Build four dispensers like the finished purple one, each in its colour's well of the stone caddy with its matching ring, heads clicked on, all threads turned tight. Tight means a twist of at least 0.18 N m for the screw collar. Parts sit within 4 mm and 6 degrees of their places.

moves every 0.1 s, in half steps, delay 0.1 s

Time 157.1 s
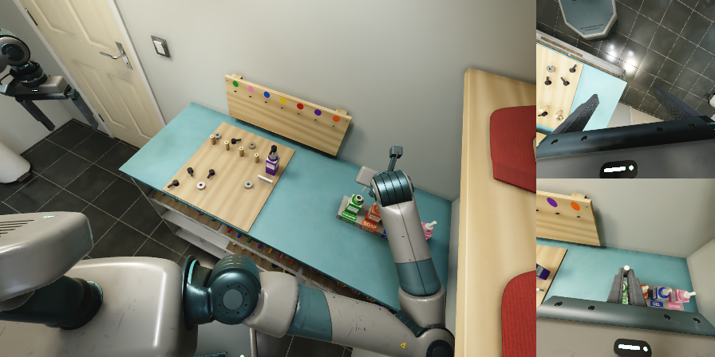C556 R593659360531572561589500454010e590656249 L342651401500600500400500490128e296597330

R494508495485500507500
R496504496490500505500
hold
hold
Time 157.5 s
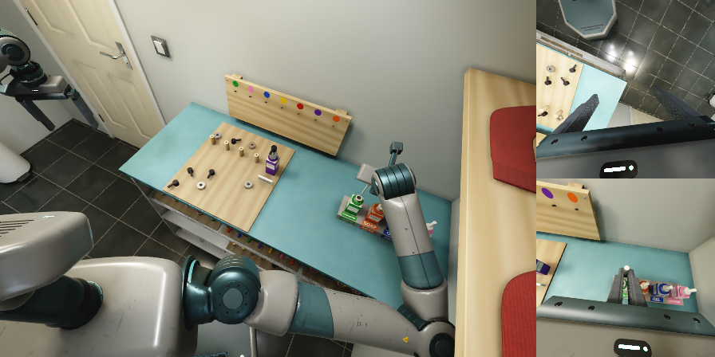C556 R593661360529578555589500454010e591653252 L342651401500600500400500490128e296597330

hold
hold
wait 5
R498500498
R498504498
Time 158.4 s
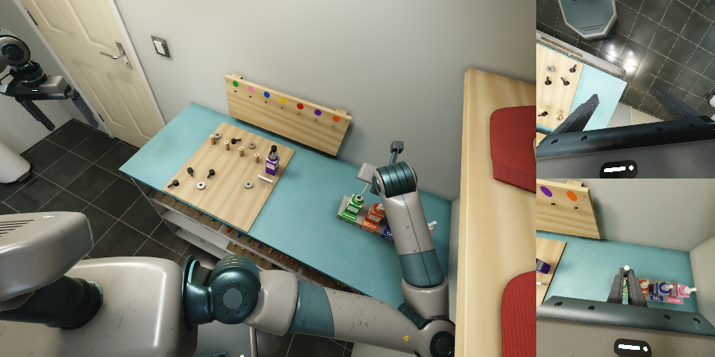C556 R593661360528579555589500454010e591653252 L342651401500600500400500490128e296597330

R498510498
R498512498
R498512498
R496510498
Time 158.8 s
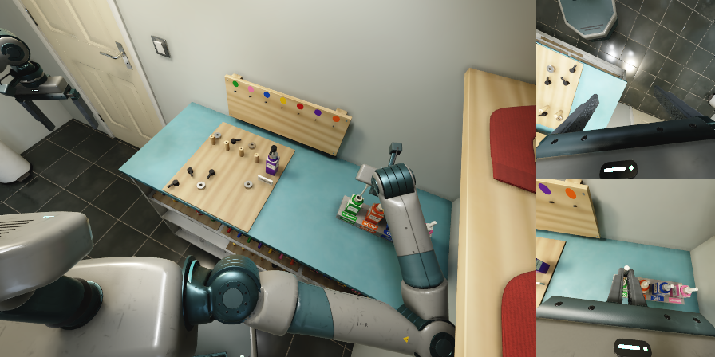C556 R593663360528579555589500454010e591653252 L342651401500600500400500490128e296597330

R496512496
R498512496
R498510496e498508500
hold
